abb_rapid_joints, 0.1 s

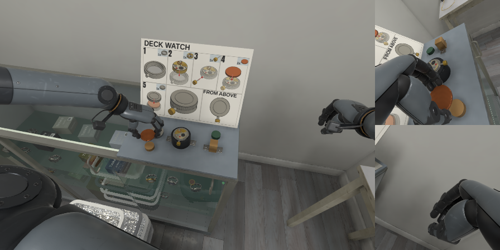R joints 106 84 -112 114 -126 37 -109, 586 -213 181, 22 1 -98, 97 8 22, 8, tips 17 34 123, 25 59 124, 6 59 125, -14 59 121. L joints 48 108 -72 131 117 -27 -41, 430 302 82, 0 -2 -100, -56 83 -1, 45, tips 17 -14 124, 26 -75 125, 6 -76 125, -13 -42 57. Torso joints 853. Base. Head 22 50. Camera 121 29 592, 60 24 -77, 37 -93 0
T_ROB_R: MoveAbsJ [105.7,83.9,-112.3,113.9,-125.6,37.3,-109.4], vmax, fine, tool0;
T_ROB_R: g_MoveTo 8.5;
T_ROB_R: Set_thumb [17.0,34.2,123.4];
T_ROB_R: Set_index [24.6,59.4,124.5];
T_ROB_R: Set_middle [5.6,58.9,125.0];
T_ROB_R: Set_ring [-13.6,59.1,121.4];
T_ROB_L: MoveAbsJ [47.6,108.3,-71.7,130.6,116.7,-27.2,-40.9], vmax, fine, tool0;
T_ROB_L: g_MoveTo 45.1;
T_ROB_L: Set_thumb [16.6,-14.2,123.5];
T_ROB_L: Set_index [26.1,-75.4,124.6];
T_ROB_L: Set_middle [5.6,-76.3,124.7];
T_ROB_L: Set_ring [-13.5,-42.1,57.1];
Set_torso [853.4];
Set_base [0.0,0.0,0.0];
Set_head [22.0,49.9];

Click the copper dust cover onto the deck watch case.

T_ROB_R: MoveAbsJ [105.7,83.7,-112.3,113.7,-125.5,37.2,-109.5], vmax, fine, tool0;
T_ROB_R: g_MoveTo 8.8;
T_ROB_R: Set_thumb [17.2,34.5,123.1];
T_ROB_R: Set_index [24.4,59.5,124.1];
T_ROB_R: Set_ring [-14.0,59.1,121.4];
T_ROB_L: MoveAbsJ [47.5,108.3,-70.4,134.6,96.8,-24.8,-12.4], vmax, fine, tool0;
T_ROB_L: g_MoveTo 30.2;
T_ROB_L: Set_thumb [17.1,-22.7,122.7];
T_ROB_L: Set_index [26.2,-70.7,123.9];
T_ROB_L: Set_middle [5.6,-71.9,123.9];
T_ROB_L: Set_ring [-13.2,-41.4,57.5];
